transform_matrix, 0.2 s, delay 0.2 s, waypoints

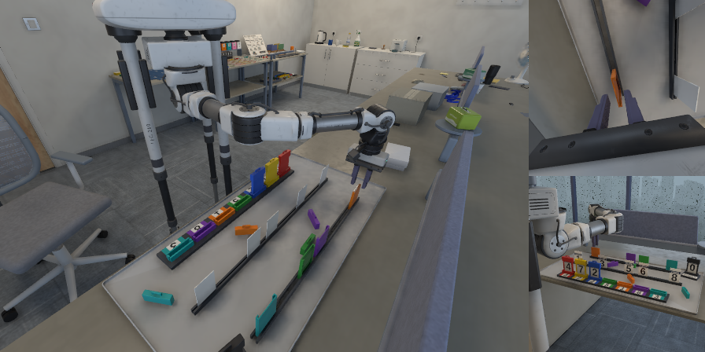R 719 418 103, 0 0 -100, -91 -42 1, 26. Base. Camera 1147 -172 567, -73 39 -56, 46 89 2
matrix: 0.415 -0.910 -0.003 0.719 -0.910 -0.415 -0.005 0.418 0.003 0.005 -1.000 0.103; gripper: 0.026
base: 0.000 0.000 0.000

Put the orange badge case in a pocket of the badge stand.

matrix: 0.423 -0.906 0.000 0.720 -0.906 -0.423 0.006 0.417 -0.005 -0.003 -1.000 0.095
base: -0.001 0.000 0.000
